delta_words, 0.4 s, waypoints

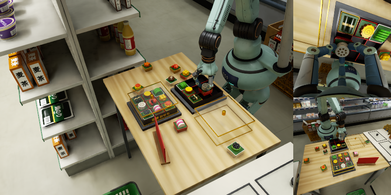R 216 818 954, -1 100 -1, -20 1 98, 34, tips 0 -24 146, 22 12 146, -22 12 146. Base. Camera 927, -6 67 74, 100 10 0

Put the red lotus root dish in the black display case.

R right 1 down 35 away 1 close 15t500507497i491494496m510495496 B500500500
